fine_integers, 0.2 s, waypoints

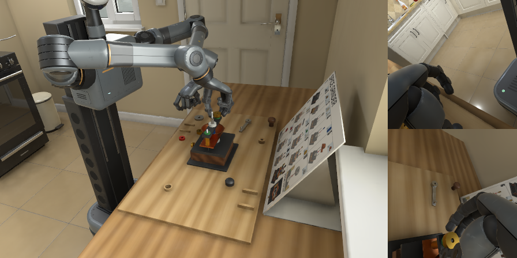R 591 -26 153, 2 -14 -99, 52 84 -11, 27, tips 16 25 123, 26 69 124, 6 70 125, -13 41 62. L 379 119 51, 0 1 -100, 33 94 1, 30, tips 17 -15 108, 27 -78 109, 6 -44 74, -13 -40 66. Base. Camera 1003 -778 610, -48 71 -52, 85 53 -7
59129,-2596,15268,8334,29591,-2060,2743,1649,2541,12293,2550,6857,12400,560,7012,12466,-1325,4073,6192,37851,11938,5122,-5290,-30939,-134,2969,1729,-1467,10788,2683,-7800,10918,560,-4372,7439,-1312,-4037,6642,0,0,0

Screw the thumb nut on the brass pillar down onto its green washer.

59222,-2732,15173,2241,31000,-2153,2889,1655,2453,12341,2544,6889,12494,560,6962,12450,-1332,4022,6554,37850,11956,5195,-5291,-30930,-137,3004,1732,-1416,10835,2651,-7808,10912,560,-4374,7450,-1332,-4032,6619,0,5,4
